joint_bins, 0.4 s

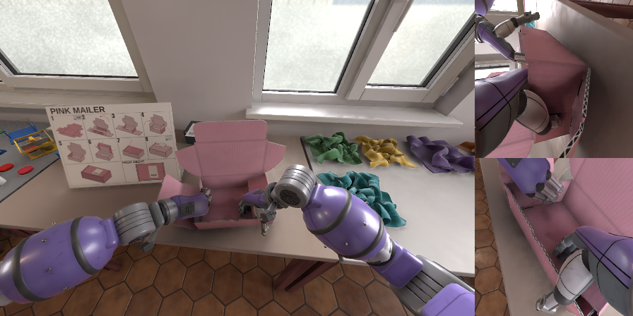R joints 54 32 -44 120 44 -86 21, 397 -47 828, -26 -1 -97, 76 62 -21, 78, tips 15 0 124, 21 94 125, 4 92 125, -12 94 122. L joints 47 58 -53 122 25 -25 -38, 475 122 836, 80 0 -60, -1 100 0, 0, tips 14 -38 124, 20 -50 125, 4 -49 125, -13 -48 121. Torso joints 420. Base. Head 0 43. Camera 172 0 1307, 73 0 -68, 0 -100 0

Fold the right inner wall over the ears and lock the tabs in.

138 120 128 112 142 118 126 168 128 134 128 128 124 128 128 124 127 128 122 128 128 128 128 128 128 128 128 0 128 128 128 128 128 128 129 129 127 128 128 128 128 128 128 128 128 128
